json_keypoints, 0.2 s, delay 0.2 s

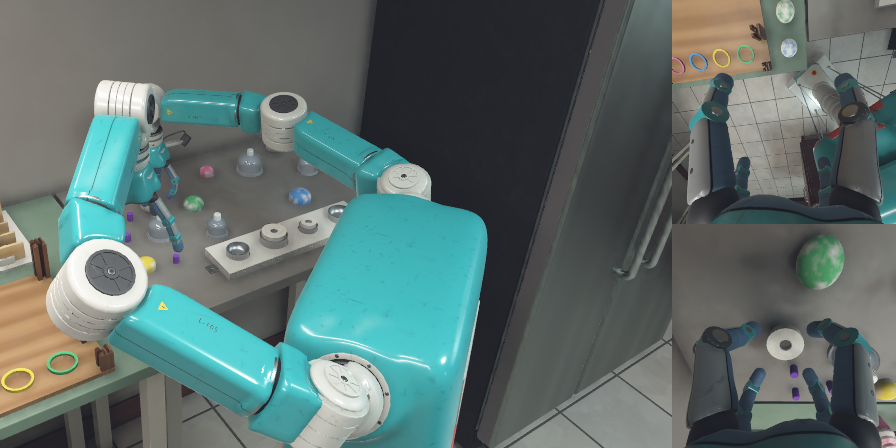R 623 -391 49, 0 0 -100, -14 99 0, 69, tips 0 -41 123, 41 0 123, 0 42 123, -41 0 123. L 412 76 301, 0 0 -100, 0 -100 0, 126, tips 0 73 123, 73 0 123, 0 -73 123, -73 0 123. Base. Camera -79 954 1023, 17 -81 -57, -96 -27 10
{"right": {"points": [622.5, -390.3, 169.2, 629.0, -435.0, 49.4, 616.4, -346.6, 49.0], "thumb": [0.0, -41.1, 123.2], "index": [40.7, 0.0, 123.2], "middle": [0.0, 41.6, 123.4], "ring": [-41.2, 0.0, 123.1]}, "left": {"points": [412.4, 75.8, 421.0, 412.2, 2.7, 301.0, 412.1, 148.8, 301.0], "thumb": [0.0, 72.7, 123.1], "index": [72.8, 0.0, 123.1], "middle": [0.0, -72.8, 123.1], "ring": [-72.8, 0.0, 123.1]}, "base": [0.0, 0.0, 0.000]}

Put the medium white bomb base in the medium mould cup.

{"right": {"points": [621.1, -388.8, 153.2, 626.8, -428.2, 33.4, 615.7, -350.5, 33.1], "thumb": [0.0, -36.1, 123.2], "index": [35.7, 0.0, 123.2], "middle": [0.0, 36.6, 123.4], "ring": [-36.2, 0.0, 123.1]}, "left": {"points": [412.4, 75.8, 420.9, 412.3, 2.7, 301.0, 412.3, 148.8, 300.9]}, "base": [0.2, 0.0, 0.000]}
